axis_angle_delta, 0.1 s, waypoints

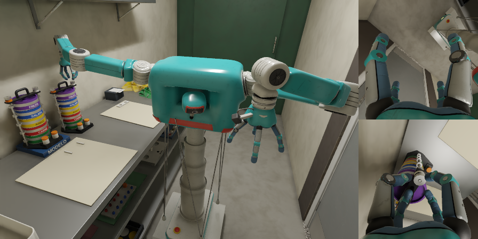R -22 -818 315, 2 1 -100, 35 94 1, 39, tips 0 -25 123, 25 0 123, 0 27 123, -25 0 123. L 407 278 340, 0 0 -100, 0 -100 0, 126, tips 0 73 123, 73 0 123, 0 -73 123, -73 0 123. Base. Camera 959 226 696, -83 -28 -47, -32 95 0

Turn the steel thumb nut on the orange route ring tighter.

right position: 0.9 0.0 2.4; rotation: -0.15 -0.99 0.00 0.1; gripper: 3.8; thumb: 0.0 -0.1 0.0; index: 0.1 0.0 0.0; middle: 0.0 0.0 -0.1; ring: 0.0 0.0 0.0
left position: 0.0 0.0 0.0
base: 0.0 0.0 0.0
